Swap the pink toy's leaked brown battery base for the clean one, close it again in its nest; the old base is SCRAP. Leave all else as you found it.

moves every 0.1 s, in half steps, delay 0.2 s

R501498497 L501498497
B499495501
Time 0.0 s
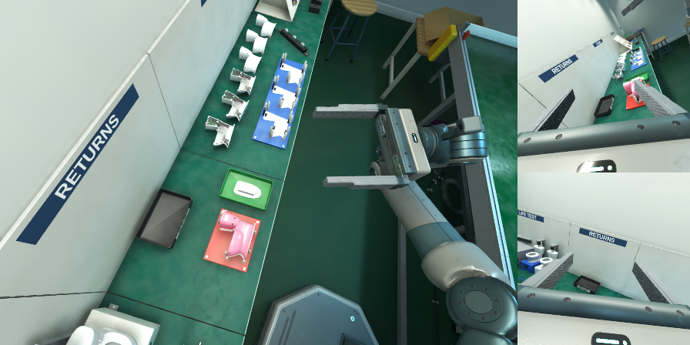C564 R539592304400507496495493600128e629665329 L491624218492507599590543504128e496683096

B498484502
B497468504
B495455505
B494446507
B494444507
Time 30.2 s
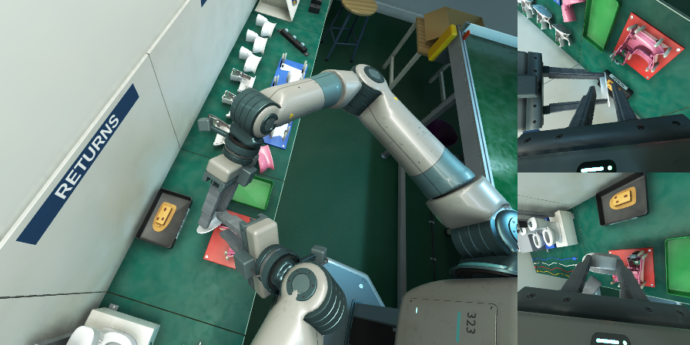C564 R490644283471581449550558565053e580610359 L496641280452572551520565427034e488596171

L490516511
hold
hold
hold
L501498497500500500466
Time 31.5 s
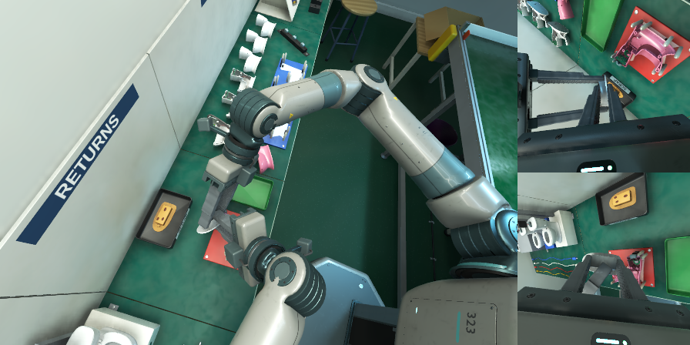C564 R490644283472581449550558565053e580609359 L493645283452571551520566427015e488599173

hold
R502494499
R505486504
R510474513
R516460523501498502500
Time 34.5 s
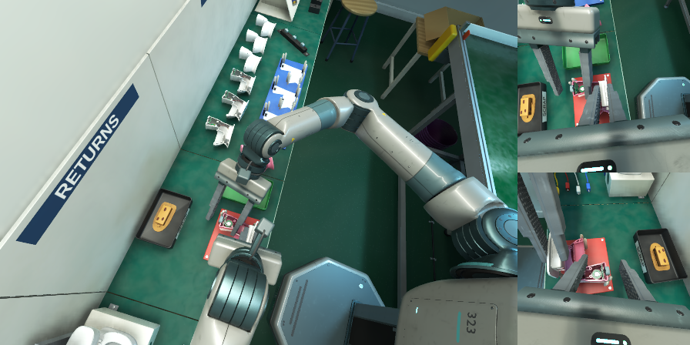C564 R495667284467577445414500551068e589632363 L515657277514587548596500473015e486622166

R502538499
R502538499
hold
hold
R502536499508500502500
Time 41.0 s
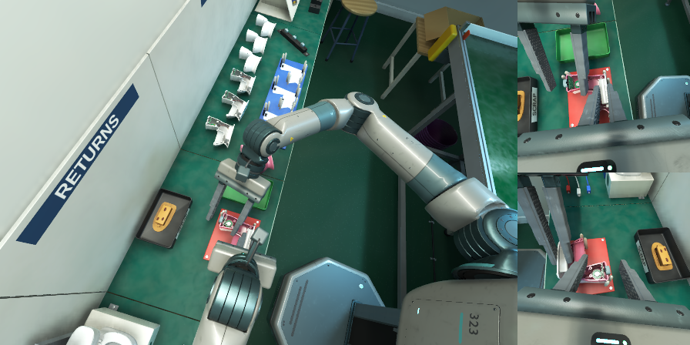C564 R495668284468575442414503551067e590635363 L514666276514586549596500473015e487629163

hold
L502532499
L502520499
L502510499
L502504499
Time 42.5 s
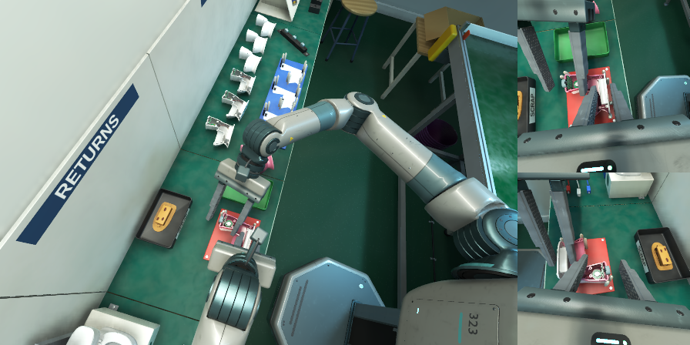C564 R495668284468575442414503551068e590635363 L514667276515586548596499472028e487630163

L493456485
R502532499 L488446472502496499500
R502522499 L479450450504490500500
R502506499 L467462424509484499500
R502482499 L455472399512478500500
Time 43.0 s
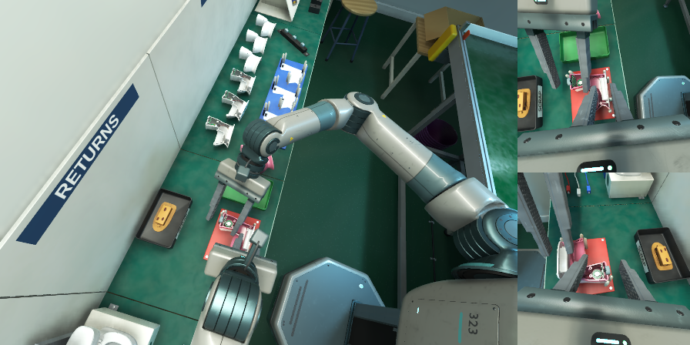C564 R495668284468575442414503551068e590635363 L512659272514586549597499475028e486625159

R504458502508502502500 L449480386513474499500
R507438515507506503500 L449484381515472498500
R514432538504514502500 L455488392513476499500e534508357
R523452573503524501500 L466492418509482499500
R533472604502534499500 L479496447504488500500
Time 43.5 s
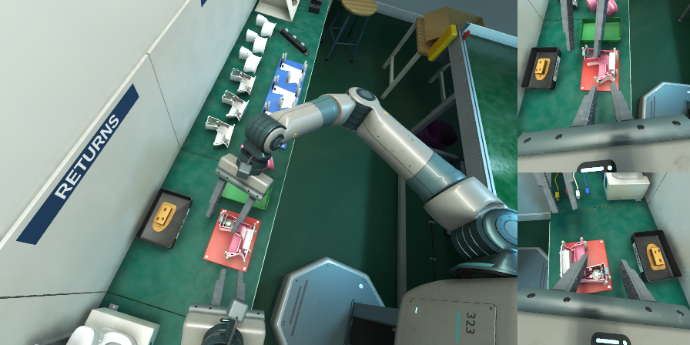C564 R496661285466577445415501553068e589631363 L503654251505581559600500491028e489626135

R539488626501542497500 L492498475
R541492637501546497500
R544494637502548496500 L499500498500500500500
R544494637503548498500e603478526 L500500500
R543494635503546498500e597476520
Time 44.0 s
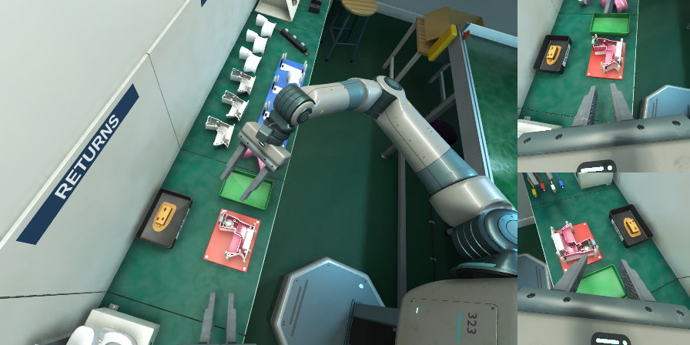C564 R503656310454578457433501575068e607626371 L499653242501579561600500498028e493626120

R543494635503546498500
R544498633502546496500
R541506620502542496500
R531522593502532499500
R521532562502520499500
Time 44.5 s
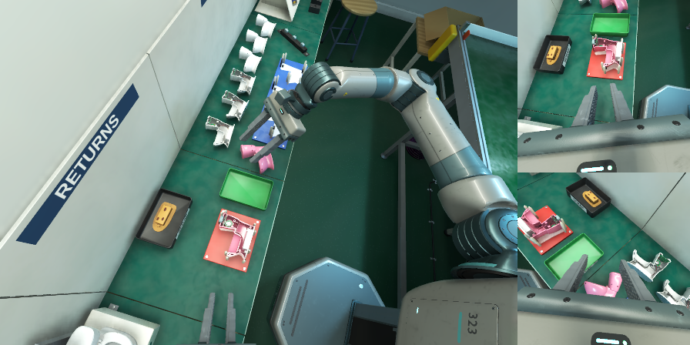C564 R512655340443579477463501593068e628621376 L499653242501579561600500498028e494626120

R512536530
R505528511502504499500
hold
R501504497
hold
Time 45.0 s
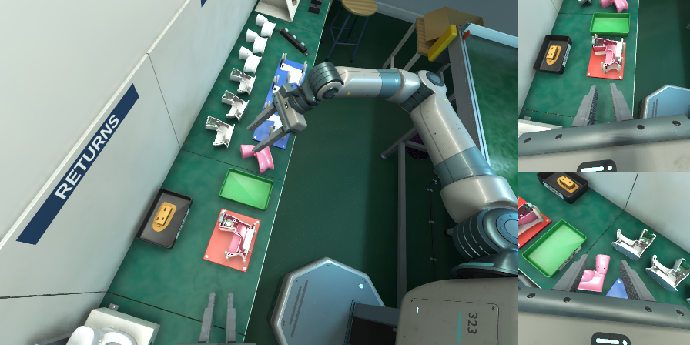C564 R515661351442580485475500597068e637622376 L499653242501579561600500498028e493626120

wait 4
L502498496
L504498495
hold
hold
hold
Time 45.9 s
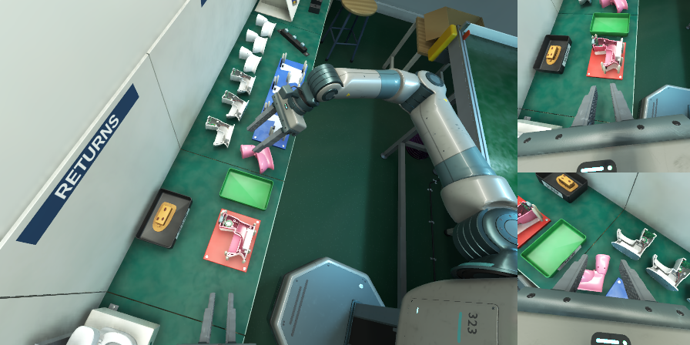C564 R515662351442580485475500597068e637622376 L499653242501579561600500498028e494626120

R499506498
R496516498
R491532496
R485544495
R481552493
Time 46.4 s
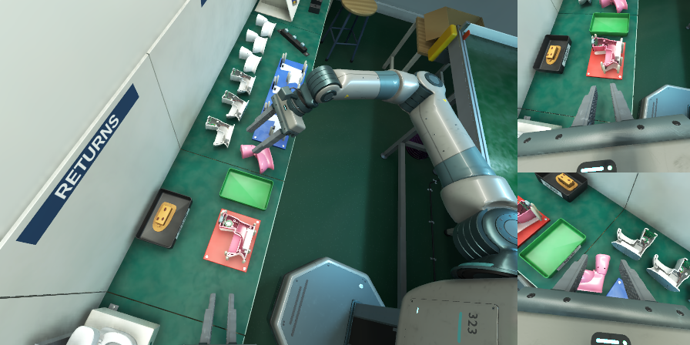C564 R515664350442580485475500597068e637622376 L499653241501579561600500498028e494626119

R481554493
R486548492
R490538495 L502498499
R493524497
R496514498
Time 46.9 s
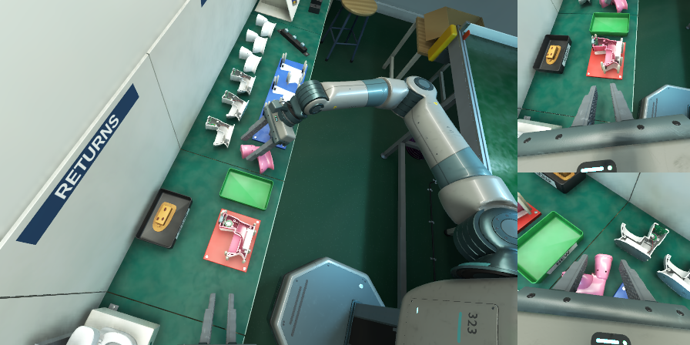C564 R511675349442580485475500597068e634627376 L499653241501579561600500498028e494626119

R499506498
hold
hold
hold
R501498497500500500468
hold
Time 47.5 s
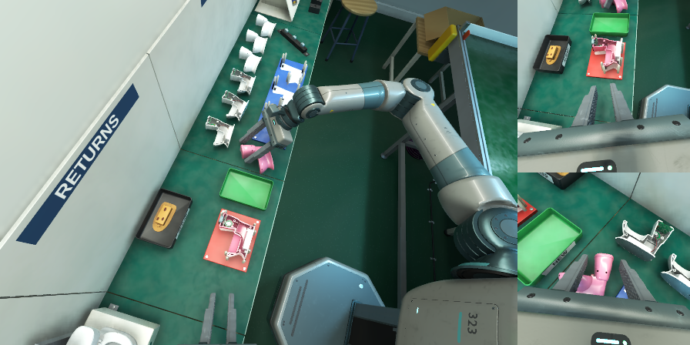C564 R510678349442580485475500597068e633628375 L499653242501579561600500498028e494626120

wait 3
R502496499500500500497
R502496499500500500497
hold
R502490499
R502476499
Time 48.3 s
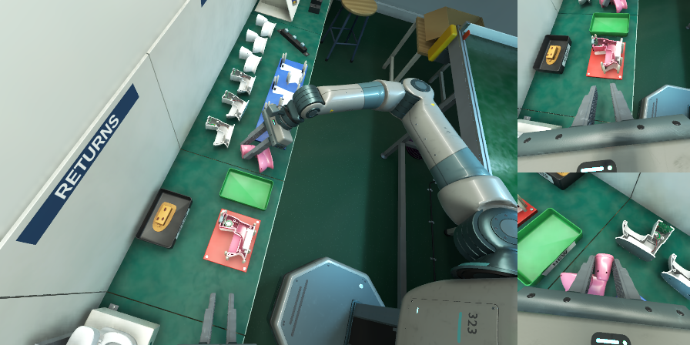C564 R510678349442580485475500597038e633628375 L499653242501579561600500498028e494626120

R501456497e492480502
R501434497
R500418496
R499410491500502500500
R497416476500506500500
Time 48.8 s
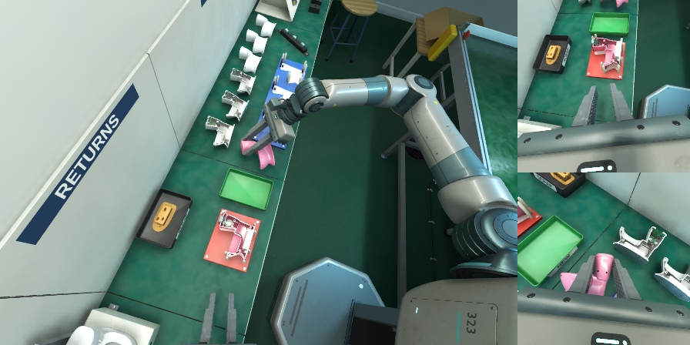C564 R510668349442580485475500597038e632624376 L499653242501579561600500498028e493626120

R492432453499512498500
R485454425501518497500
R480476398500524496500
R475492379501528495500
R474500369501532495500
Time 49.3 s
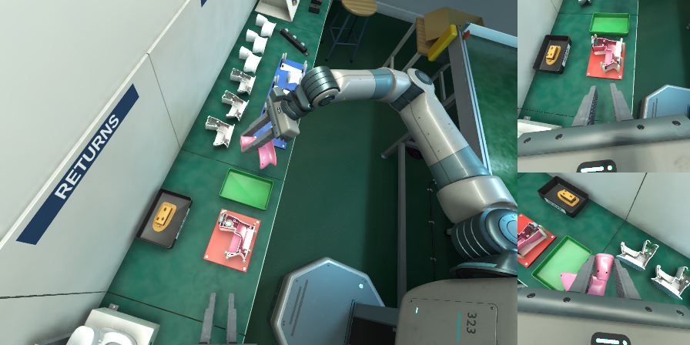C564 R508655340442581490483500599038e627621376 L499653242501579561600500498028e493626120

R472502367500532496500e362496462
R474502366500532496500e357494454
R475502367499532494500e349492440
R475502367499532494500e346496428
R478506380500530496500e359494422
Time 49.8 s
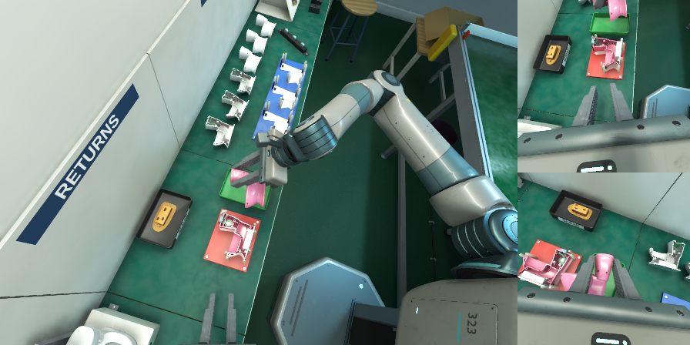C564 R502656309445583505509500600038e594620367 L499653241501579561600500498028e493626120

R482508398501524497500
R488510427501518497500
R493510455499510498500
R498506478
hold
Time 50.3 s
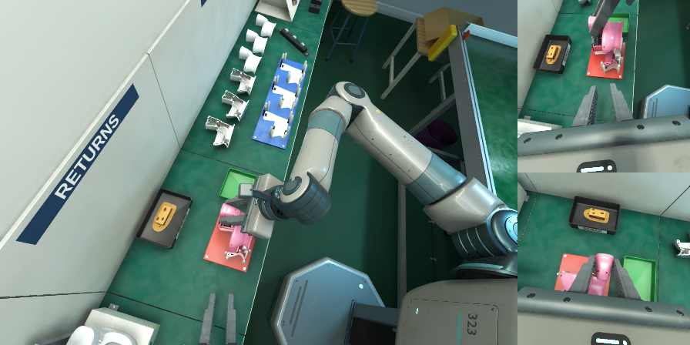C564 R498658290449585514525500597038e573619354 L499653241501579561600500498028e493626120

hold
R502500499500502500500
hold
hold
hold
hold
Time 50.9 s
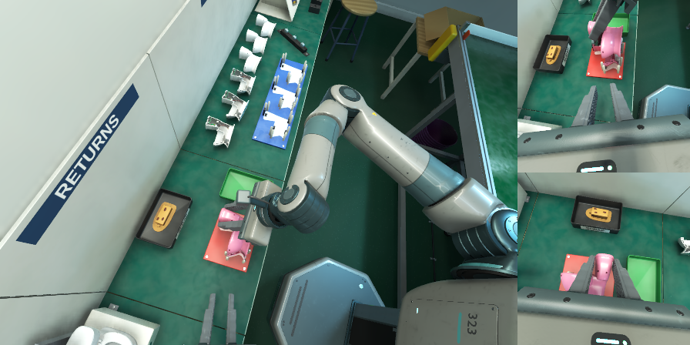C564 R498659288449585514527500596038e569620352 L499653241501579561600500498028e494626120

R503498501
R504498502 L504498502
hold
R504498502
hold
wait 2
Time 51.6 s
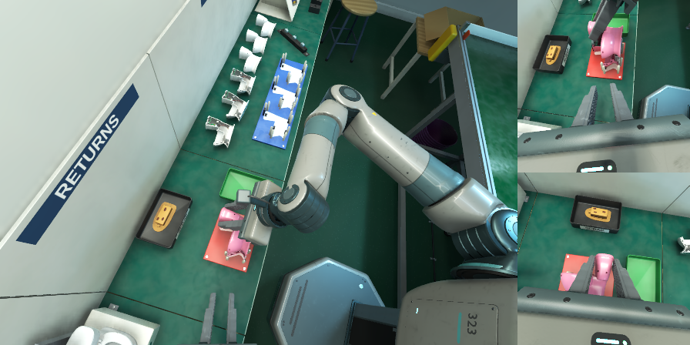C564 R498659288449585515527500596038e570620352 L499653242501579561600500498028e493626120

R502506499499498498500
R502514499500498496500
R502524499499498494500
R502528499
R502526499
R503520501
R503514501502500503500
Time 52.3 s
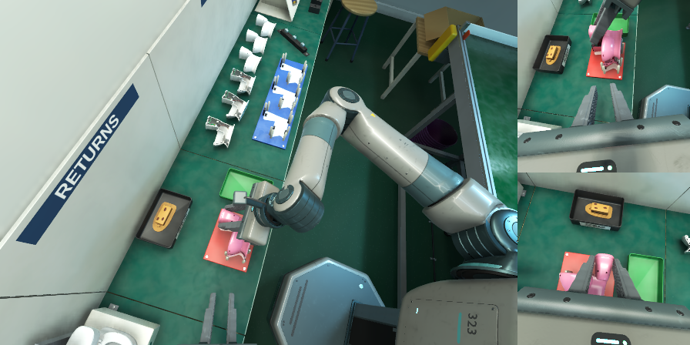C564 R498663288452587513526500596039e570622352 L499653242501579561600500498028e493626120

R503508501502500508500
R502504499503500512500
R504502500505500516500
R504500500504500514500
R504498500505500511500
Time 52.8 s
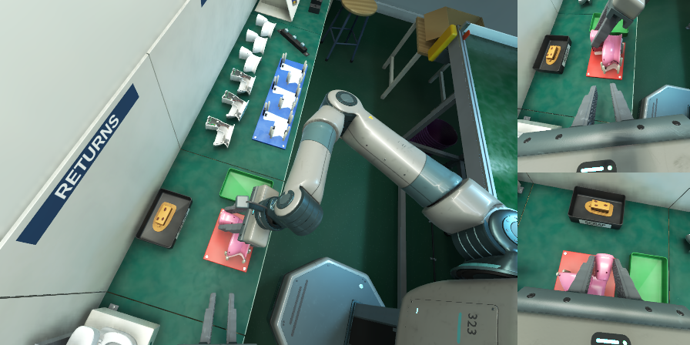C564 R498666288448584514526500597039e571625352 L499653242501579561600500498028e493626120

hold
hold
hold
R503498501500500500513
hold
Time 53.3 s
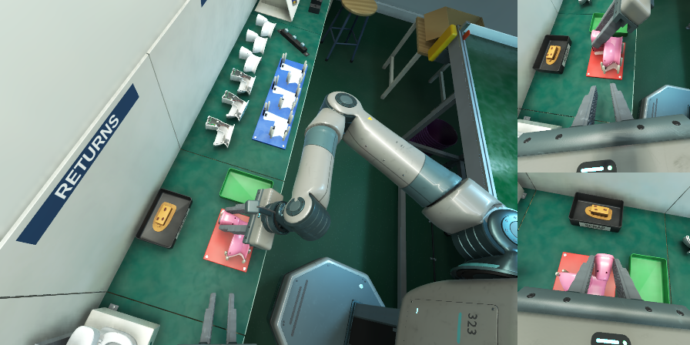C564 R498666288442580516526499596039e572626353 L499653242501579561600500498028e493626120

hold
R502498499
R502496499
R502486499
R502474499
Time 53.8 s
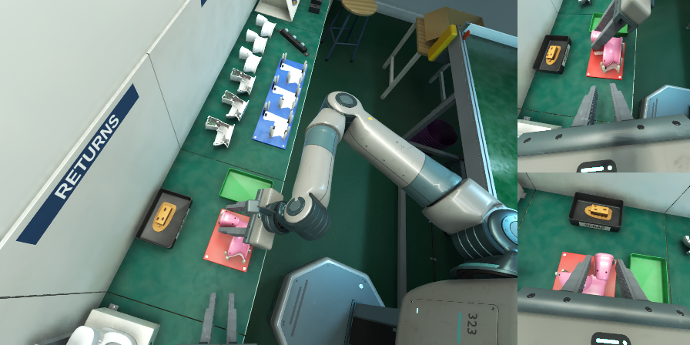C564 R498666288442580516526499596052e572626353 L499653242501579561600500498028e493626120

R506458499
R514450496
R530458491498502501500
R544478485e501482502
R543500486e501498502
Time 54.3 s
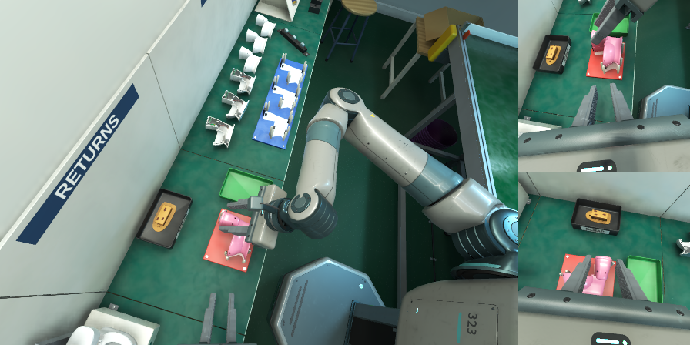C564 R499659288442580516526499596052e571623353 L499653242501579561600500498028e493626120

R533514489e503510501
R522526494e503520501
R514528496
R516536495
R520542495
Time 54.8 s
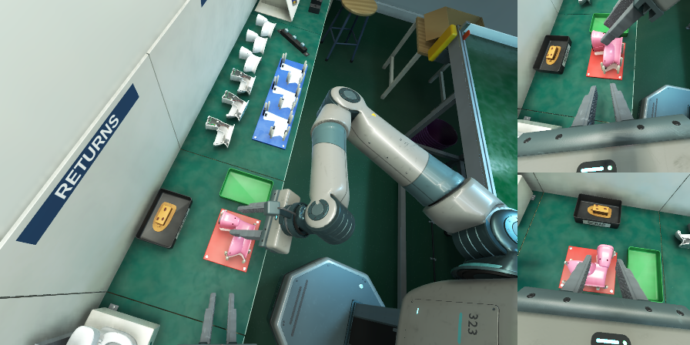C564 R506659285441579516528501596052e572622353 L499653242501579561600500498028e493626120

R522540494
R518530496
R511508495
R503486498
R498472501
